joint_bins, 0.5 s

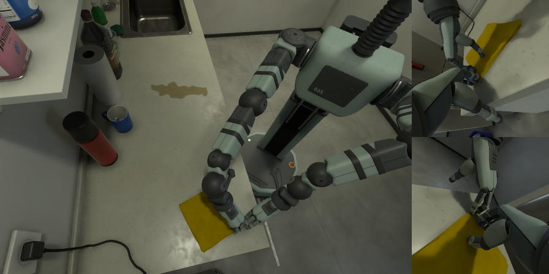R joints 87 2 30 17 -17 -63 -66, 663 -71 21, 0 2 -100, 23 97 2, 34, tips 12 16 105, 17 62 105, 3 63 105, -10 63 102. L joints 113 -2 35 81 21 6 -26, 603 -7 11, 5 3 -100, -90 43 -4, 81, tips 13 10 103, 18 -89 104, 3 -90 105, -11 -90 102. Torso joints 756. Camera 822 -136 755, -44 -22 -87, -55 83 7

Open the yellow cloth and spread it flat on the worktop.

124 127 131 124 133 127 122 105 128 128 128 128 128 128 128 128 128 128 128 128 128 128 128 128 128 128 128 255 128 128 128 128 128 128 128 128 128 128 128 128 128
